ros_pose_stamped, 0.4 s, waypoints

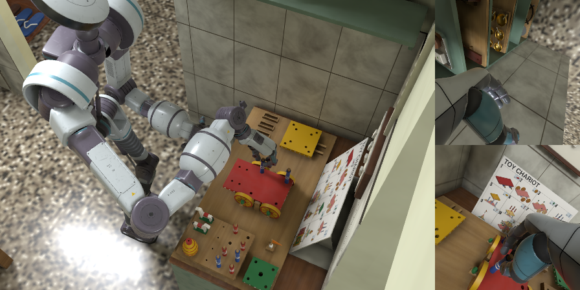R 658 -18 1015, 2 -1 -100, 99 -15 2, 14, tips 21 42 153, 34 76 155, 8 77 154. L 332 275 711, -44 83 -34, -71 -9 70, 56, tips 22 -19 153, 30 -96 155, 6 -96 154. Base. Camera 834 -949 2585, -19 50 -84, 95 31 -3
right_pose: {position: {x: 0.6582, y: -0.0182, z: 1.0146}, orientation: {x: 0.757, y: 0.654, z: 0.006, w: 0.011}}
right_gripper: {position: 0.0143}
right_thumb: {thumb_x: 0.0210, thumb_y: 0.0419, thumb_z: 0.1532}
right_index: {index_x: 0.0340, index_y: 0.0763, index_z: 0.1546}
right_middle: {middle_x: 0.0083, middle_y: 0.0769, middle_z: 0.1544}
left_pose: {position: {x: 0.3320, y: 0.2754, z: 0.7114}, orientation: {x: -0.470, y: 0.671, z: 0.569, w: 0.071}}
left_gripper: {position: 0.0563}
left_thumb: {thumb_x: 0.0215, thumb_y: -0.0193, thumb_z: 0.1534}
left_index: {index_x: 0.0296, index_y: -0.0957, index_z: 0.1549}
left_middle: {middle_x: 0.0062, middle_y: -0.0963, middle_z: 0.1545}
base: {forward: 0.0000, left: 0.0000, turn_left: 0.000}

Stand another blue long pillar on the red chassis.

right_pose: {position: {x: 0.6582, y: -0.0182, z: 1.0281}, orientation: {x: 0.757, y: 0.654, z: 0.006, w: 0.011}}
right_gripper: {position: 0.0210}
right_thumb: {thumb_x: 0.0210, thumb_y: 0.0371, thumb_z: 0.1532}
right_index: {index_x: 0.0340, index_y: 0.0792, index_z: 0.1546}
right_middle: {middle_x: 0.0094, middle_y: 0.0784, middle_z: 0.1544}
left_pose: {position: {x: 0.3321, y: 0.2754, z: 0.7114}, orientation: {x: -0.470, y: 0.671, z: 0.569, w: 0.071}}
left_thumb: {thumb_x: 0.0216, thumb_y: -0.0195, thumb_z: 0.1534}
left_index: {index_x: 0.0296, index_y: -0.0958, index_z: 0.1548}
left_middle: {middle_x: 0.0062, middle_y: -0.0964, middle_z: 0.1545}
